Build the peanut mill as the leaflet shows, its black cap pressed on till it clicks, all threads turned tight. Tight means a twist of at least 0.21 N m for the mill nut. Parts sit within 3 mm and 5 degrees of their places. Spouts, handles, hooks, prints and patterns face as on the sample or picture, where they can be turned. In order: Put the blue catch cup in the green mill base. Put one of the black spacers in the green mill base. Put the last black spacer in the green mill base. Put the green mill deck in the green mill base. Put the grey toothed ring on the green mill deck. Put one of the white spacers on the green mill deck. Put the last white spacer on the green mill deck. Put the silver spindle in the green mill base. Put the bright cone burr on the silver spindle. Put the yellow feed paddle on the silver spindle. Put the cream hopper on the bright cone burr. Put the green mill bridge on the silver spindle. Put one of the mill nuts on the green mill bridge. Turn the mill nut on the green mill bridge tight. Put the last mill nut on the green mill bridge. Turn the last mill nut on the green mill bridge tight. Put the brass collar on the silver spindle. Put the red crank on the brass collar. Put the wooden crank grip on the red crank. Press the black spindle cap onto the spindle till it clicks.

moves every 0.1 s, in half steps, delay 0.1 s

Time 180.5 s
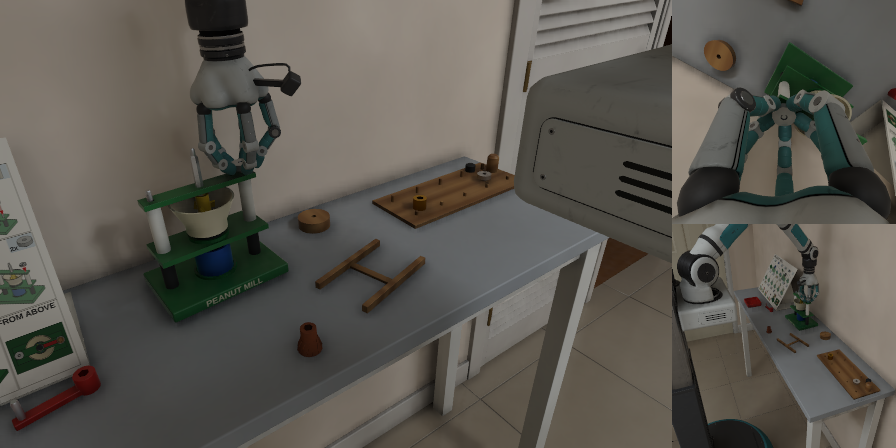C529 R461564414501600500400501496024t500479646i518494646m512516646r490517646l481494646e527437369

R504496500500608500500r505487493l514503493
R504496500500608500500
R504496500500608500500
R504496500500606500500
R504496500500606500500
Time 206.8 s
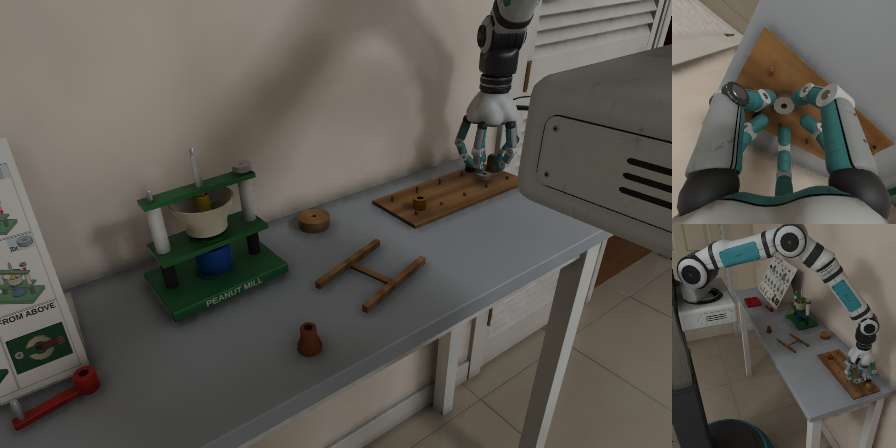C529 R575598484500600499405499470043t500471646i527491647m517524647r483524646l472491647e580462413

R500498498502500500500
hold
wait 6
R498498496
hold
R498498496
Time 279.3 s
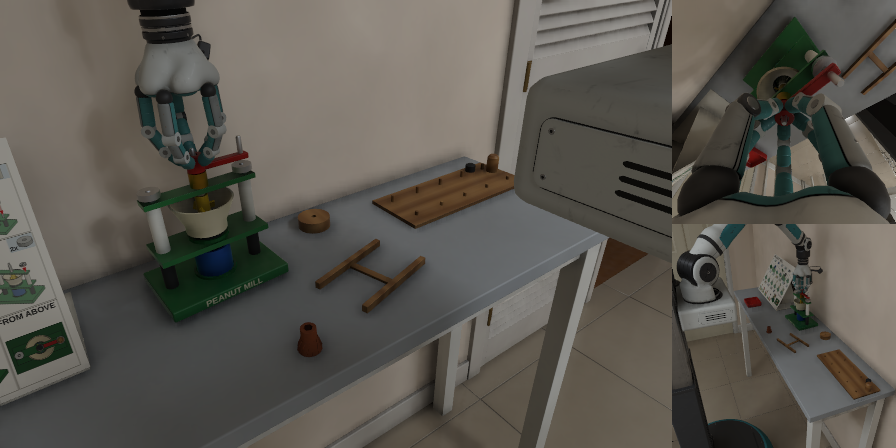C529 R447556404500600500549500413020t500483647i516495647m510515647r489515646l482495647e522437363

Rt500499500m500500499r499500500
Ri500500499m500500499r500500499l500500499
Rt500498499i503499499m502502499r498502499l498499499
R504492498t500493499i507497500m504506500r496506500l494498500
R504474498t500490499i510497500m506508500r494508500l491497500
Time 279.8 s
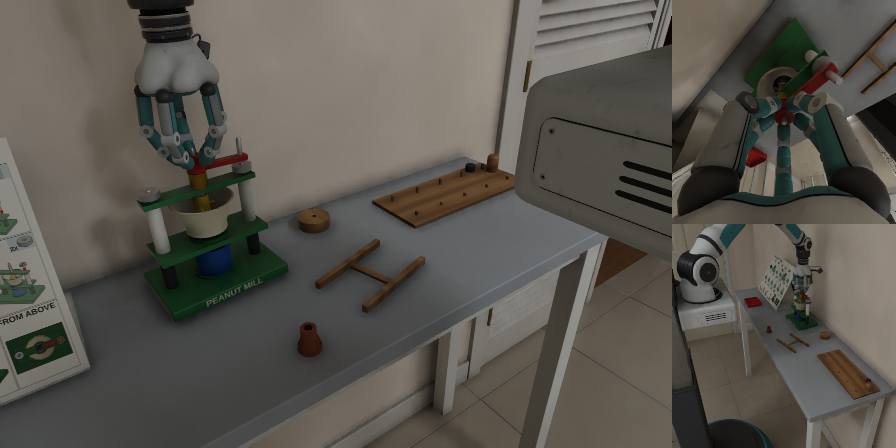C529 R447556404500600500549500413025t500481647i518494646m512517646r487517646l480494646e523437363

R508456501t500490500i510497500m506507500r494508500l491497500
R530446518500502500500i506498500r497505500l495498500
R555448537500508500500r499502500
R579466553500516500500
R591488560500522500500
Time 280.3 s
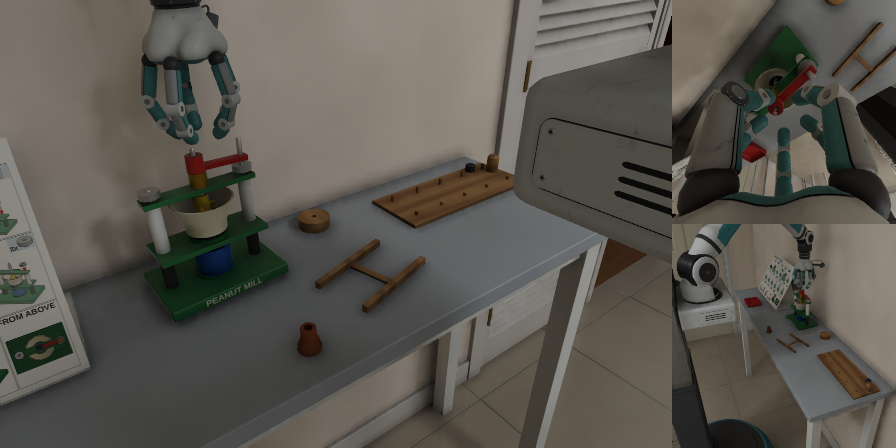C529 R455545409500600500546500411045t500470647i528491646m518524646r482525646l472491646e531428364

R596504562500526500500
R598510562500528500500
R598514562500528498500
R596516562500528498500
R596518562500528500500
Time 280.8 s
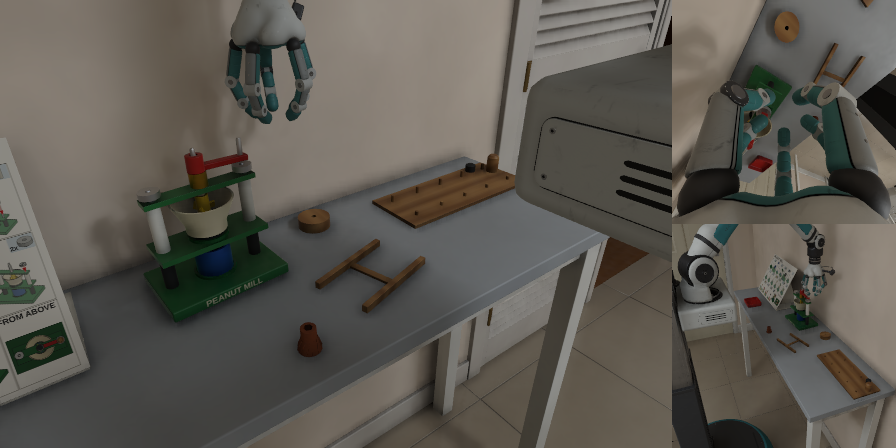C529 R480547426500600500523500403046t500469647i528491646m518525646r482525646l472491646e542424371

R596520562500528500500
R596520562502526500500
R594522562502526498500
R594524562500528498500
R594526562500528500500
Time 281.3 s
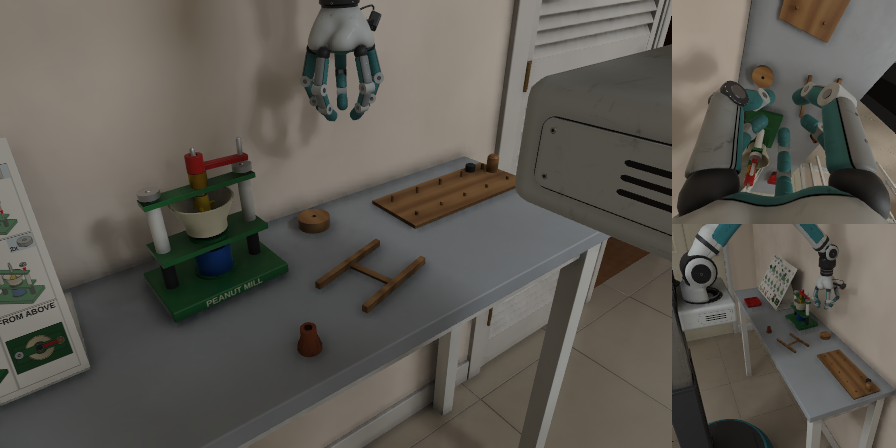C529 R504553442500600500497500400046t500469647i529491646m518525646r482525646l472491646e551425380

R596526562502528500500
R595526560502528500500
R593526560500526500500
R591528560500526500500
R591532560502528500500
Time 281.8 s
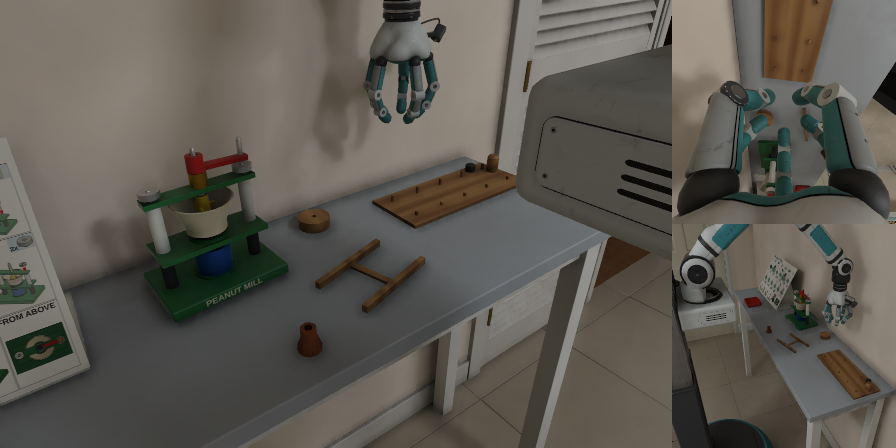C529 R529561459500600499472499404046t500469647i529491646m518525646r482525646l472491646e560431391

R591532560502528498500
R591532560500526498500
R591534560500526500500
R591536558502528500500
R589538559502528500500
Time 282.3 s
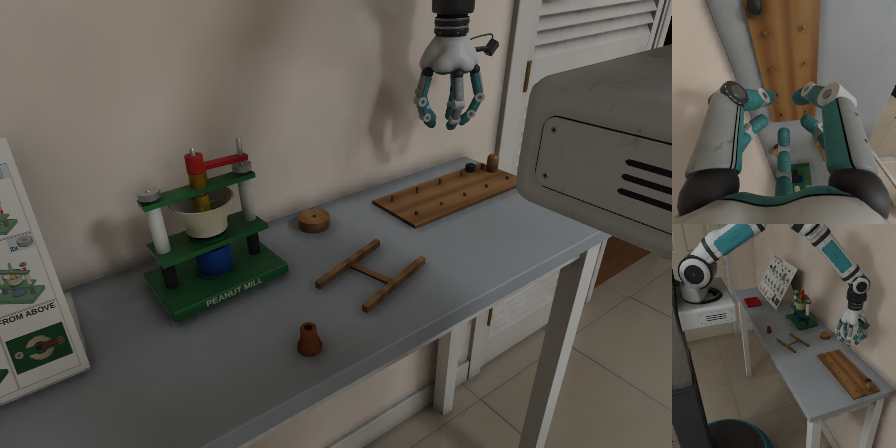C529 R553570475500600499449499414046t500469647i529491646m518525646r482525646l472491646e571441402

R587540557502528500500
R587544557502526500500
R583550555502522498500
R577556550500518498500
R555556535
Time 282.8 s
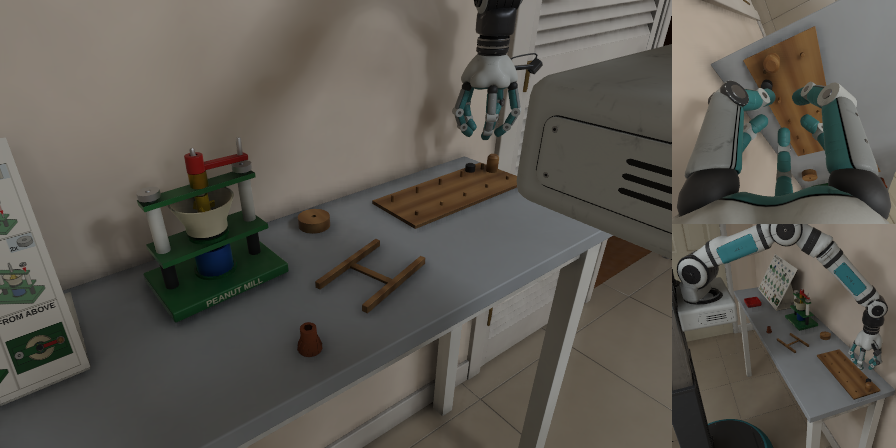C529 R576583491500600499430500428046t500469647i529491646m518525646r482525646l472491646e582459412

R532550519502502500500
R510528505
R502508498
hold
hold
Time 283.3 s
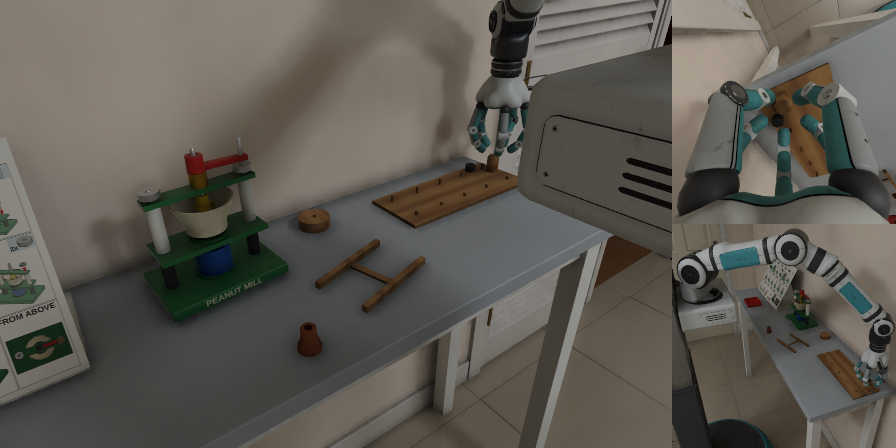C529 R583592495500600500429500430046t500469647i529491646m518525646r482525646l472491646e584466414

hold
hold
R498498498
R496498496
hold
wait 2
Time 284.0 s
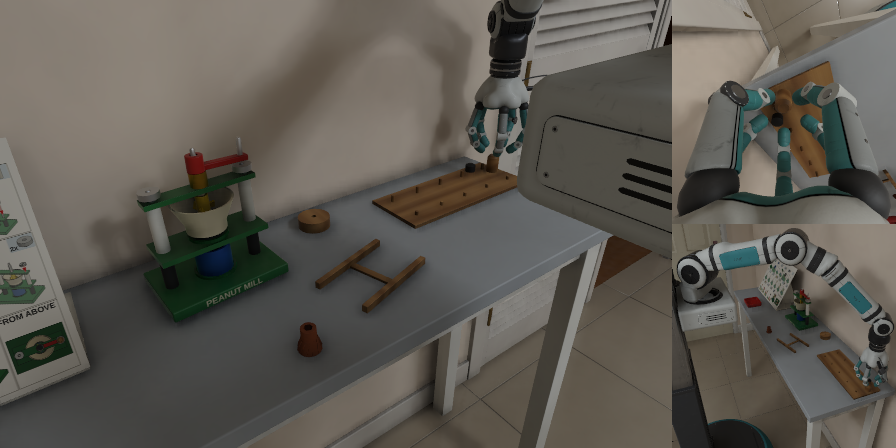C529 R582592495501600500429500430046t500469647i529491646m518525646r482525646l472491646e584466414

R500514498t500503500i498501500m498498500r501498500l503501500
R498530498t500507500i494502500m496495500r504495500l506502500
R496534496t500510500i491503500m495493500r505493500l509503500
R498526498t500511500i489504500m494491500r507491500l511503500
R500514498t500511500i489504500m493491500r507491500l511504500
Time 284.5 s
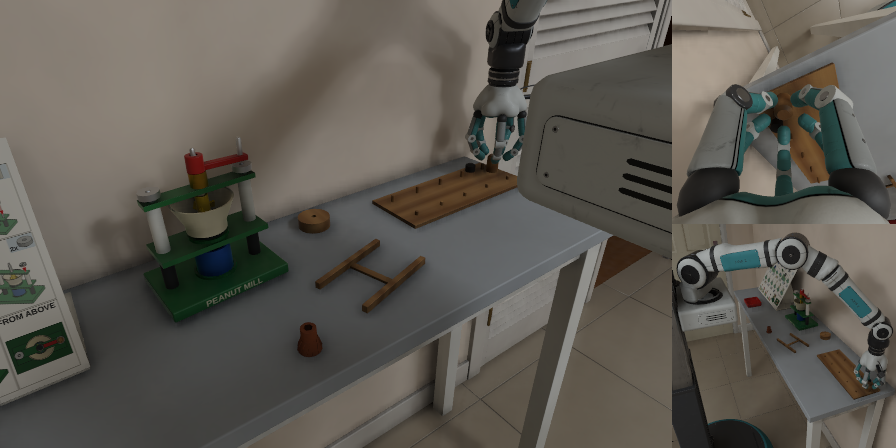C529 R581597495501600500429500430032t500478647i522493647m514520646r485520646l478493647e583471416

R502502498t500505500i495502500m494492500r506491500l505502500
Rt500501499i499500499m499499499r500499499
Rt500504497i495501496m497495496r503496496l506502496
Rt500508495i490503494m494492493r506493494l511504493
Rt500510495i487504493m492489493r508490493l513504492
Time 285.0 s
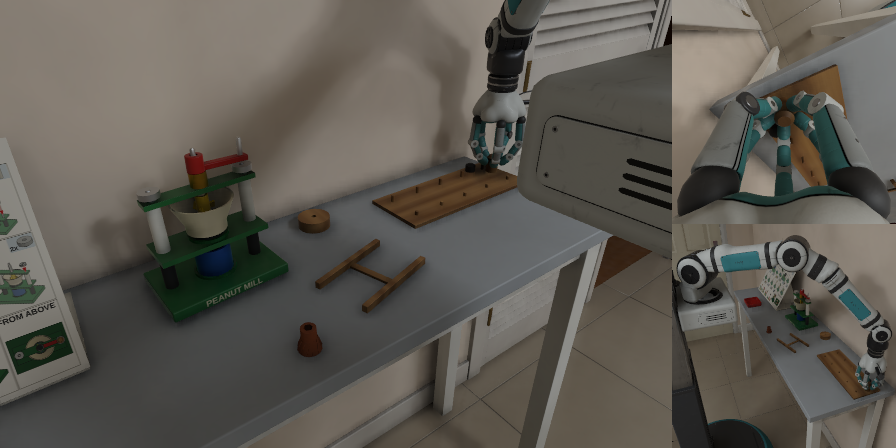C529 R582599495501600500429500430021t500483647i517494646m511516647r489515646l483494647e583471416

Ri488504494r507491494l512504493
hold
R500498498t500508496
Ri489503494m493489493
hold
hold
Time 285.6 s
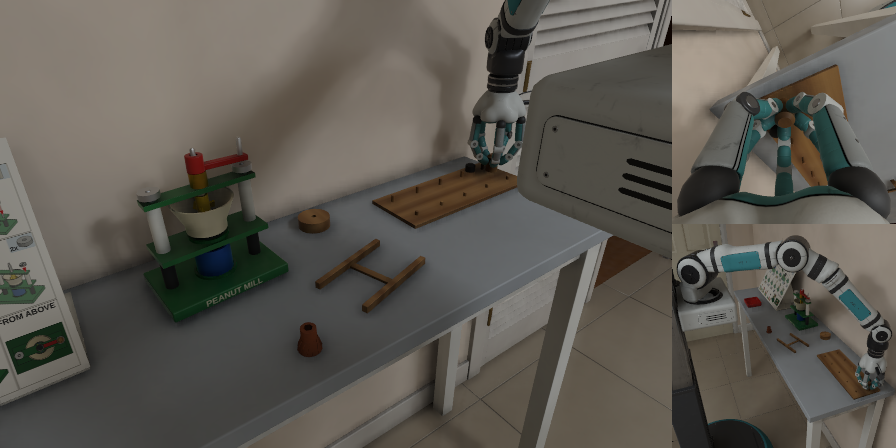C529 R581599495501600500429500430020t500484646i516495646m511515646r490515646l484495646e583471416

R500478498
R496456496
R479434484
R457428466
R438426455500502500500
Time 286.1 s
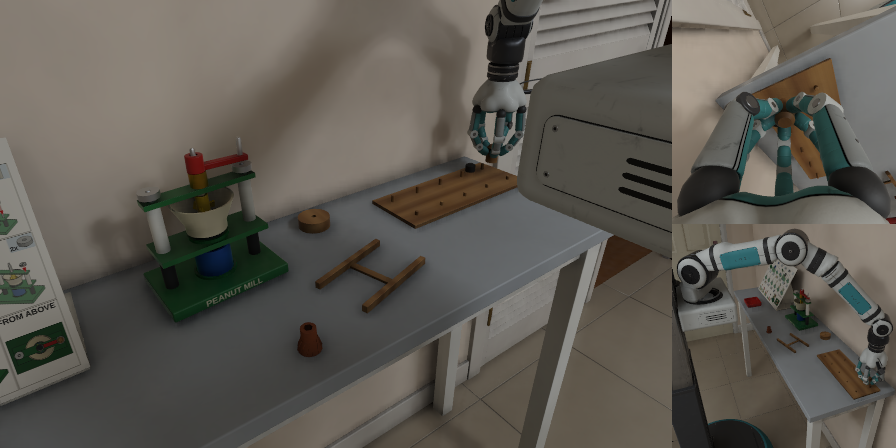C529 R578589493500600500429500430020t500484646i516495646m511515646r490515646l484495646e581460412

R425434448
R419440443
R417444441
R417448441
R417450441498502500500
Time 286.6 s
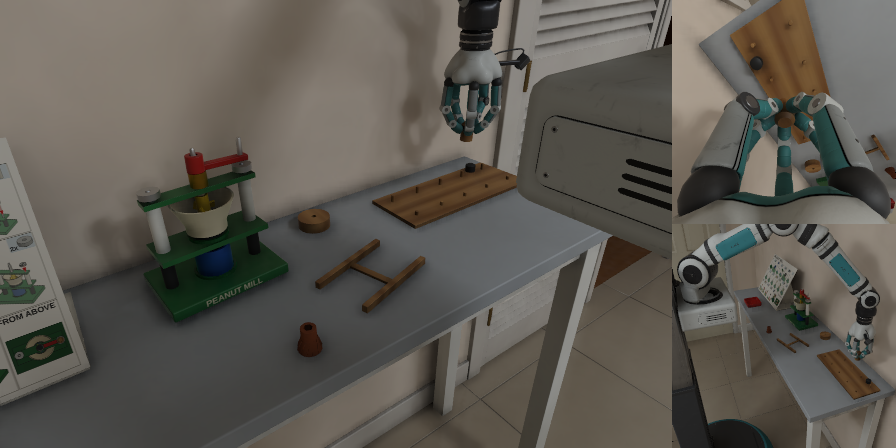C529 R558573479501600500428501430020t500484646i516495646m511515646r490515646l484495646e571441402

R417452441
R417454441
R415456441
R415456441500502502500
R414458439
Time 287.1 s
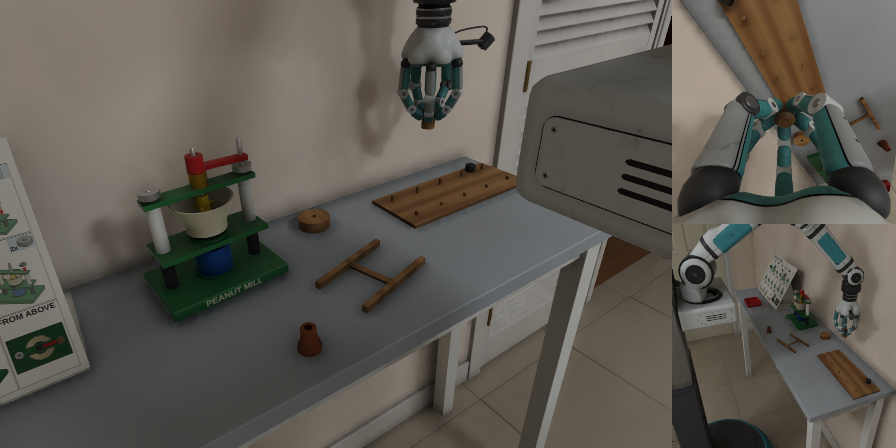C529 R535561464501600500427501431020t500484646i516495646m511515646r490515646l484495646e561430390

R414460439m494488494l511505494
R415460441498502500500
R415460441
R414462439
R412464439
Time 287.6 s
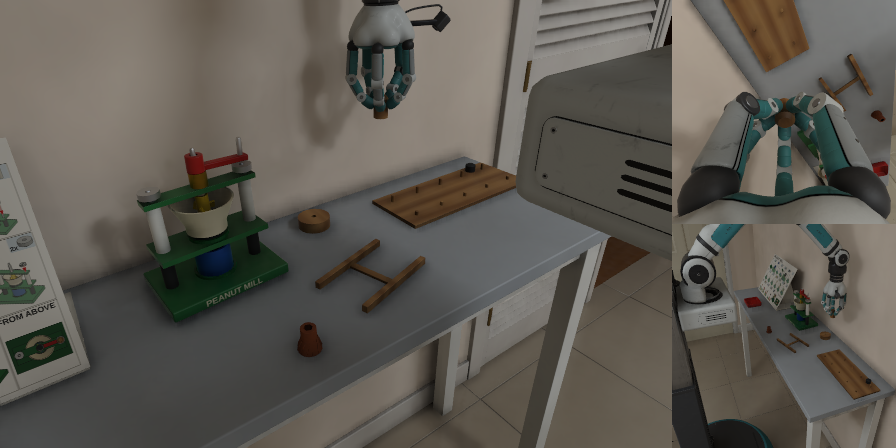C529 R511551448501600500426501432020t500484646i516495646m512515646r490515646l484495646e553424379

R412466439
R412468439500502502500
R412470439
R412472439
R412474437m492488493r505490495l511504494
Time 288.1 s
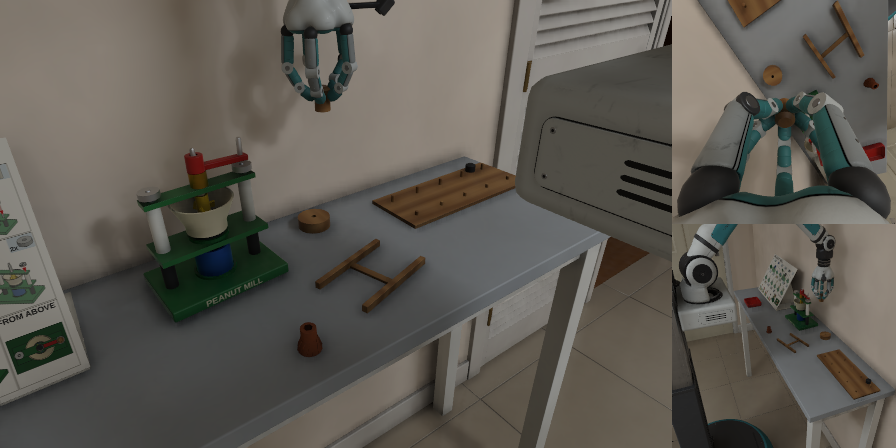C529 R487542432500600501426501433020t500484646i516495646m512515646r490515646l484495646e544422370

R412478437498502500500
R412488439
R419500443
R444516459
R470526476
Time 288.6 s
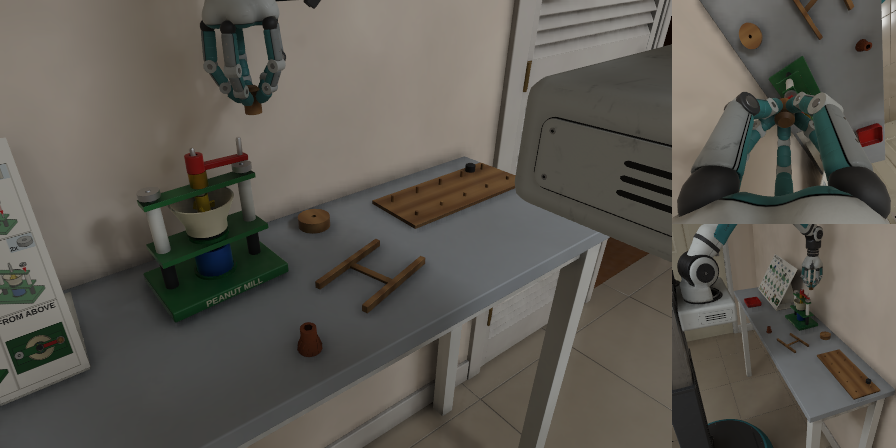C529 R464540416501600500425501434020t500484646i516495646m511515646r489515646l484495646e534426365

R491528493
R502522498
R504512500
hold
hold
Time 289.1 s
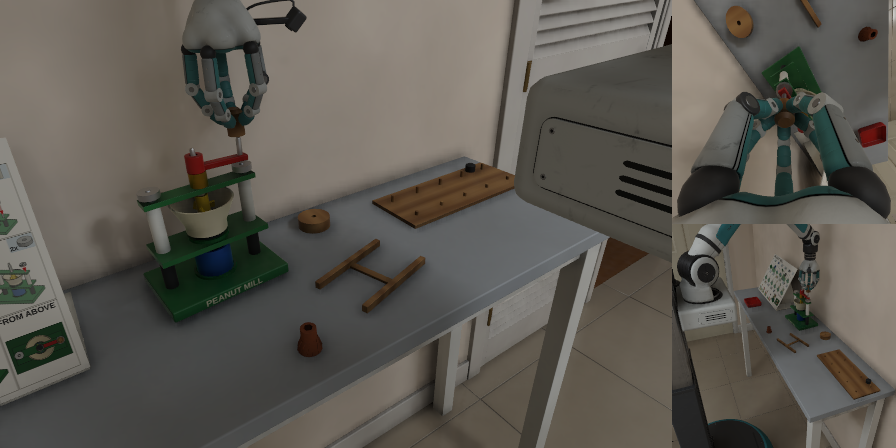C529 R461546415501600500425500434020t500484646i516495646m511515646r489515646l484495646e532429366

Ri489502495r507491494
hold
hold
R506496499
R508496501
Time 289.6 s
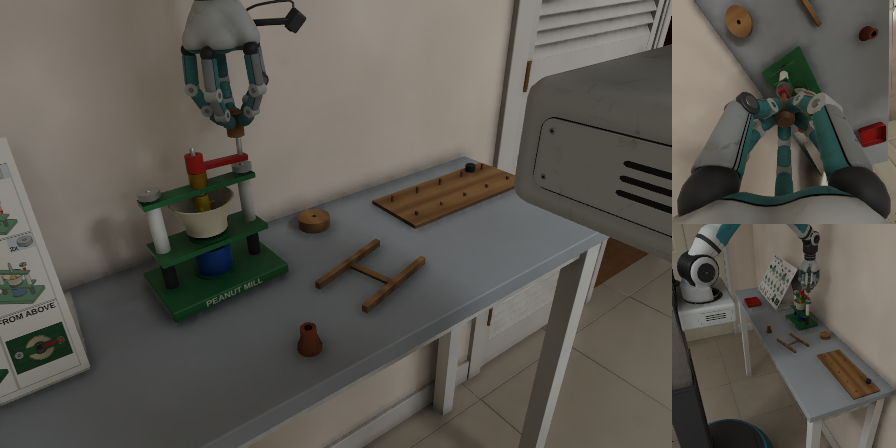C529 R461546415501600500425500434020t500483646i516495646m511515646r490515646l484495646e532428366

hold
hold
hold
R502500498
R502502500
R502506500
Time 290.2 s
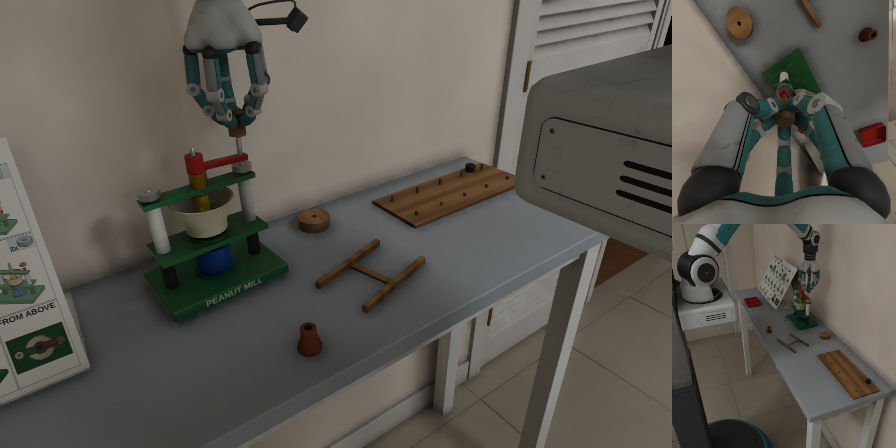C529 R461546415501600500425500434020t500483646i516495646m511515646r490515646l484495646e532429366

R504508500
R504508500
R504508500
R502506500
hold
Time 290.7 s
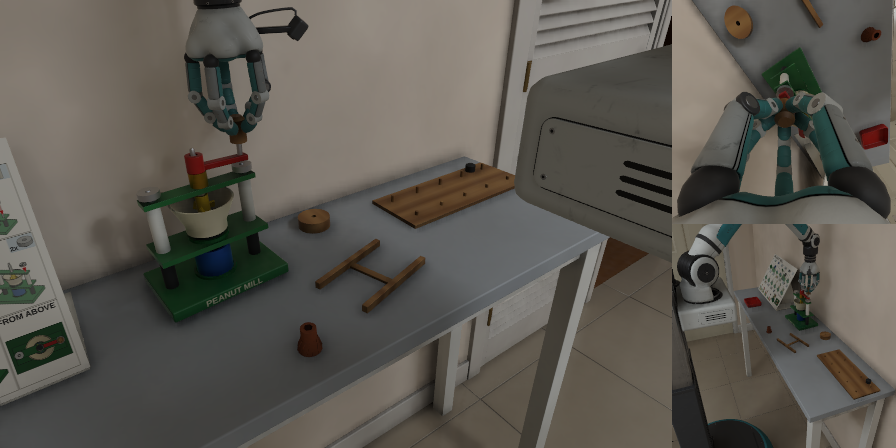C529 R461549415501600500425500434020t500483646i516495646m511515646r490515646l484495646e531430367

hold
hold
R504516498t501508496i489503494m492488492r505491495l511503494
R504530498
R502524498
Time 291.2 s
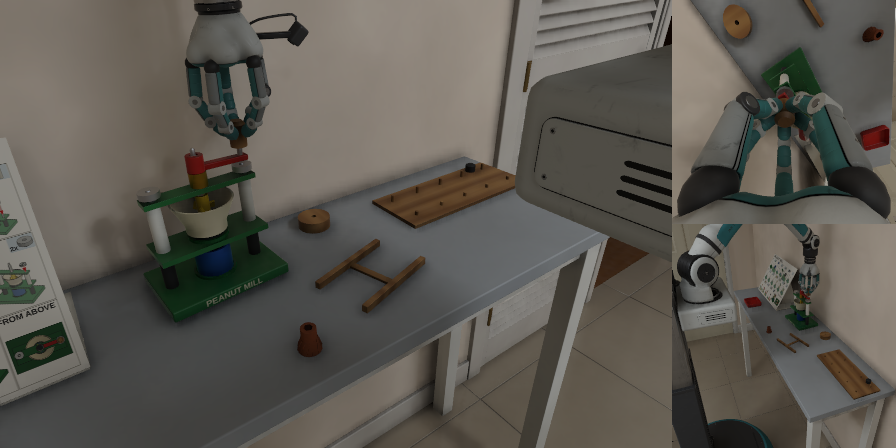C529 R461552415501600500425500434020t500483646i516495646m511515646r489514646l484494646e530431367

R502506500
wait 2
Rt501506497i492502496m495491495r505494496l508503496
R502496500t500502499i497501499m498497499r502498499l503501499
Rt500499500i501500500m500501500r500501500l499500500
hold
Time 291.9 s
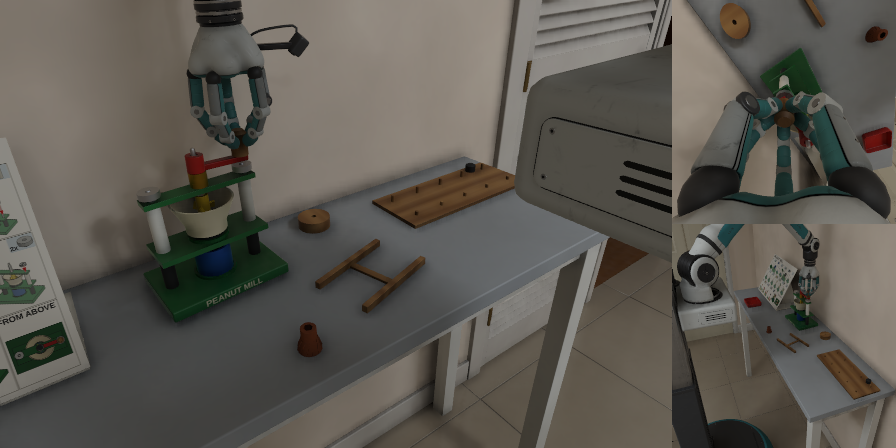C529 R461553415501600500425500434021t500482647i517494647m511515647r489515646l483494647e530432367

Rm500500499r499501499
Rt500499500i501500500m501500500l499500500
Rt500497500i503499500m502502500r498502500l497499500
R504494500t500492500i507497500m505506500r496505501l492498500
R504478500t500490500i509497500m506508500r495507501l491497500
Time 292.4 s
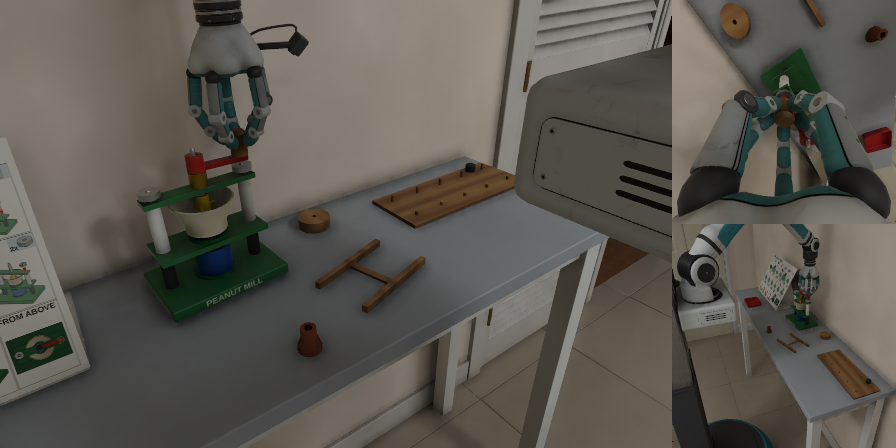C529 R461553415501600500425500434026t500479647i520494647m513517646r487517646l481493647e530432367

R506460501t500493500m504506500l493498500
R523446514500502500500i504499500m501502500r498503500
R545446530500506500500
R566468549500514500500
R581494559500522500500
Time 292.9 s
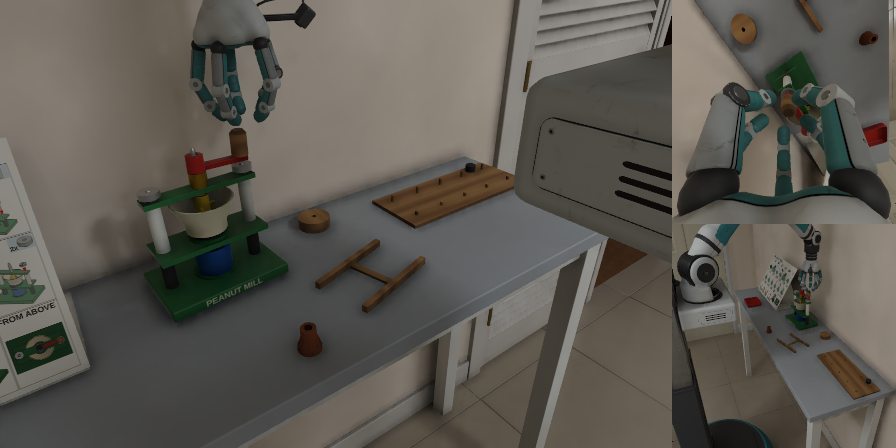C529 R467542419500600500423500436042t500471647i527491647m517523646r483523646l473491647e537425367

R588512565500528500500
R588518563500528500500
R588524561500528500500
R588526561502528500500
R588528561502528500500
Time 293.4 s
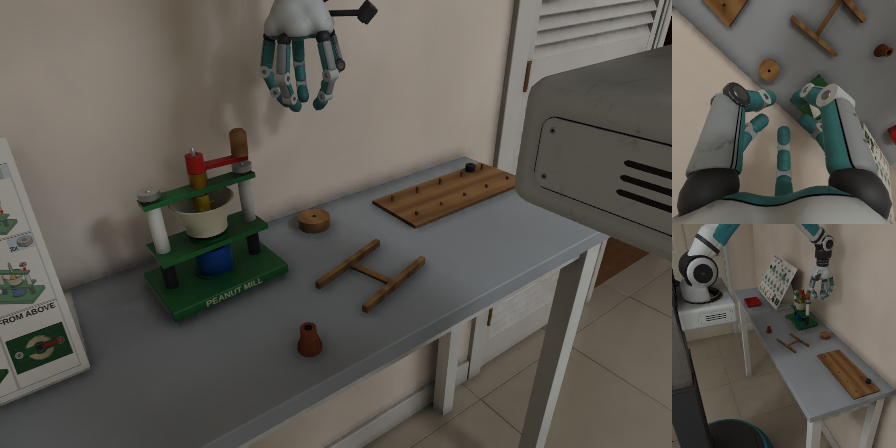C529 R490547436500600499410500457042t500471647i527491647m517523646r483523646l473491647e546425375

R586528561500526500500
R584530563500526500500
R584532563502528498500
R584534561502528498500
R583534559500528500500
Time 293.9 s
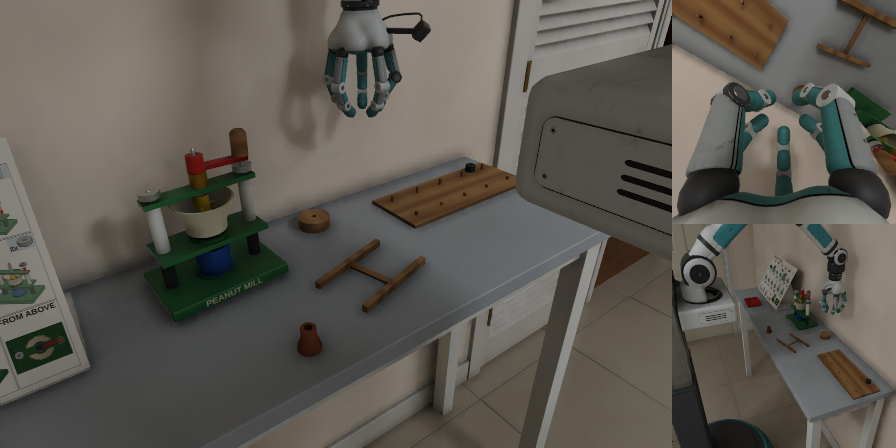C529 R512556453500600500402500481042t500471647i527491647m517523646r483523646l473491647e553429386

R583536559500528500500
R583538559502528500500
R583540559502526500500
R581540559502526500500
R579540557500528500500
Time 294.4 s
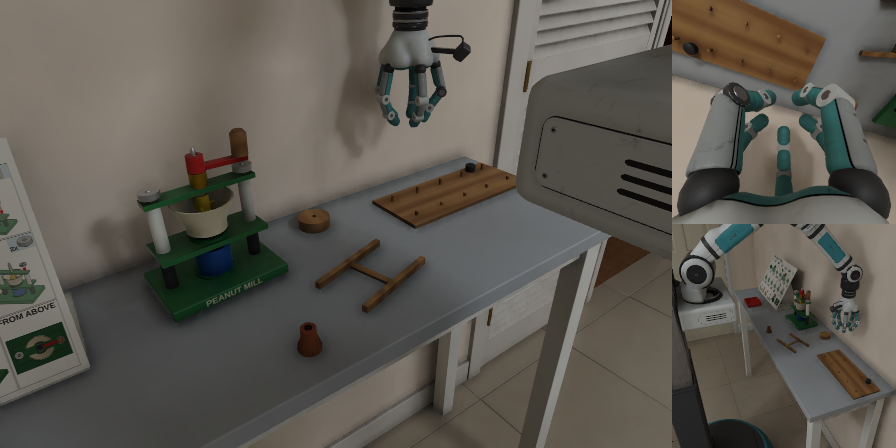C529 R534566469500600499400500507042t500471647i527491647m517523646r483523646l473491647e562438397

R579542557500528500500
R579544557502528500500
R579548555502528500500
R577550554502526500500
R575552554500526498500
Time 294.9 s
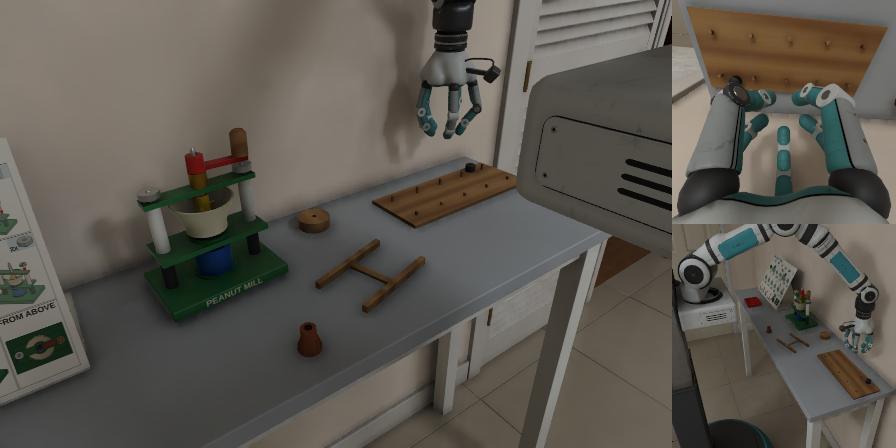C529 R554579484500600499405500532042t500471647i527491647m517523646r483523646l473491647e571452408

R573558552500522498500
R564562547502518500500
R545560530
R523550516502504500500
R508528503
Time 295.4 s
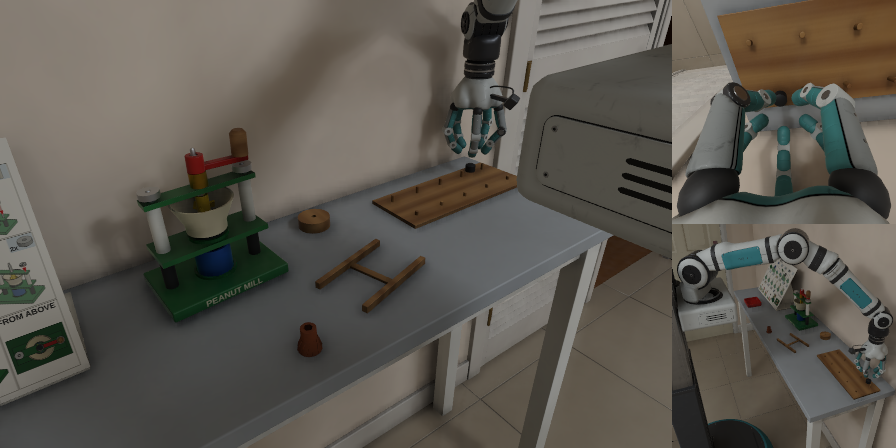C529 R570595496500600499411500546042t500471647i527491647m517523646r483523646l473491647e578471415

hold
hold
hold
R500498498
R498498498
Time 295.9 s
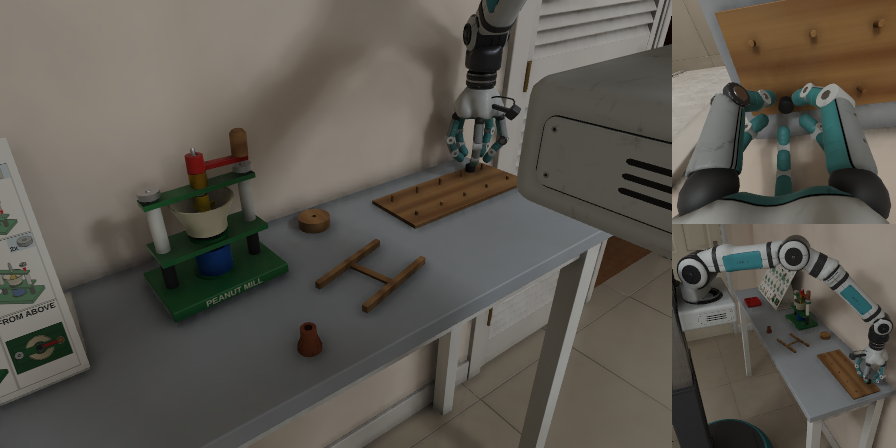C529 R571597496500600500411500547042t500471647i527491647m517523646r483523646l473491647e578472416

hold
hold
hold
R498512496t500504500i497501500m498498500r502498500l504502500
R496524496t500507500i493502500m496495500r504495500l507503500
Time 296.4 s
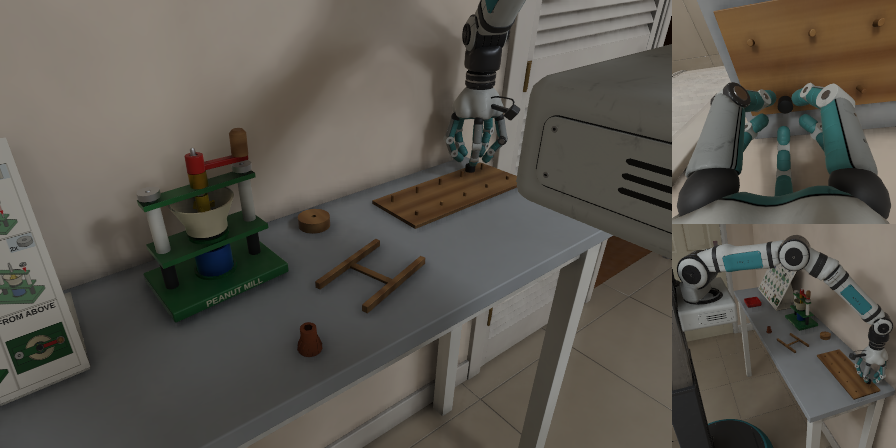C529 R570598496500600500411500546040t500472647i527491647m516523646r483523646l473491647e578473416

R496524496t500510500i491503500m495493500r506492500l510504500
R498512498t500511500i489503500m494491500r507491500l511504500
Rt500511500i489504500m493490500r507490500l511504500
R500500498t500506500i495502500m497496500r503496500l506502499
Rt500502498i497501498m499498498r502498498l504501498
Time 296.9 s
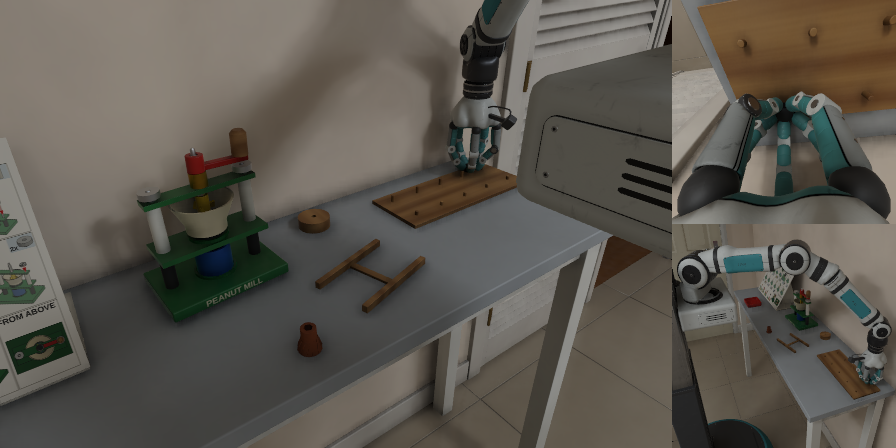C529 R570602496500600500411500546019t500484648i516495648m511515648r490514648l484495649e577476416

Rt500506496i493502495m496494495r505494495l508502495
Rt500509494i488504492m493490492r508489492l512504492
Rt500510495i487504493m492489493l513504492
Rr507489493
Rt500509495
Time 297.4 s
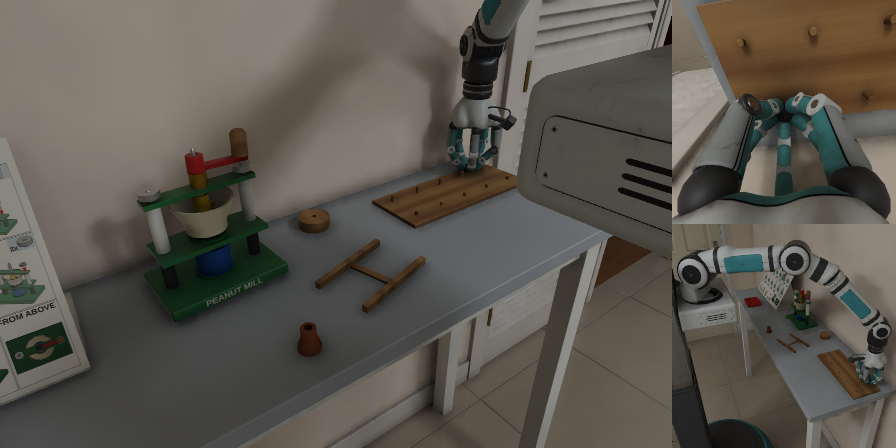C529 R569602496500600500411500546017t500485647i516495647m510514646r490514647l485495647e577476416

hold
hold
R500478496
R495458492
R476442480
R455436462
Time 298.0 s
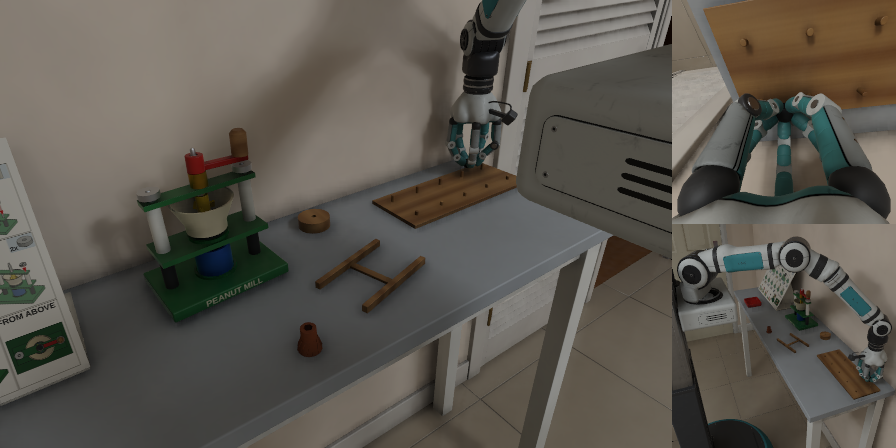C529 R569597495500600500411500547017t500485647i516495647m510514646r490514647l485495647e576469415

R435434449
R427438444
R425442440
R422446438
R422450436
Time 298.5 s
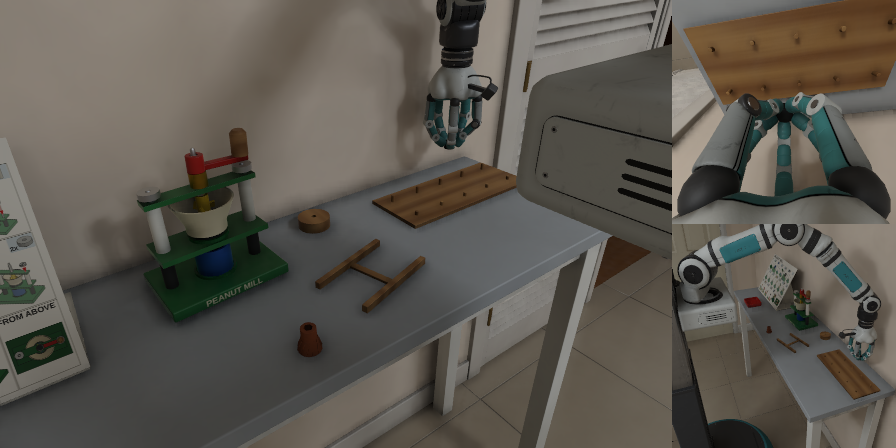C529 R551581482500600500411500547017t500485647i516495647m510514646r490514647l485495647e567449406

R422452436
R422452438
R420454439
R420456437
R420458437
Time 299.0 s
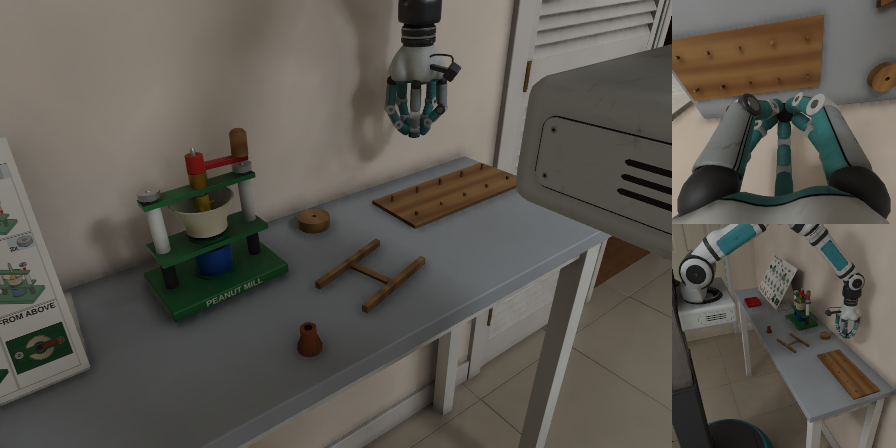C529 R529569465500600500411500547017t500485647i516495647m510514646r490514647l485495647e557436394

R420458437
R420460437
R420460437
R420462437
R420462437
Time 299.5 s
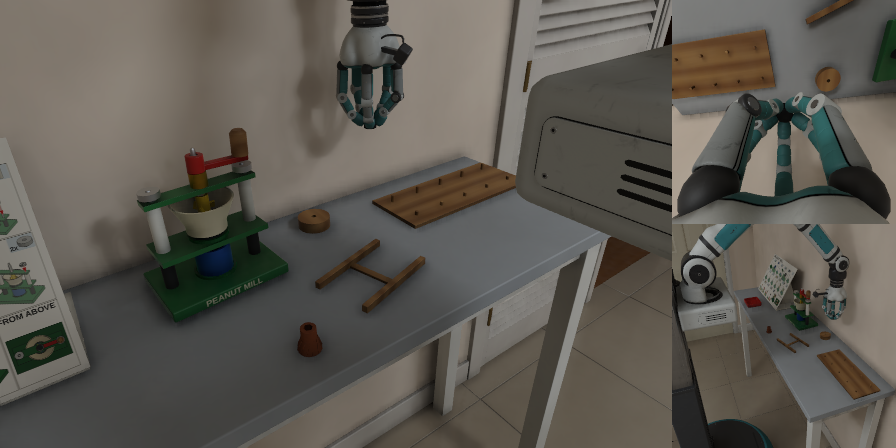C529 R507558449501600500411500547017t500485647i516495647m510514646r490514647l485495647e549429382

R420462437
R420464435
R418466437
R418468435
R418470435
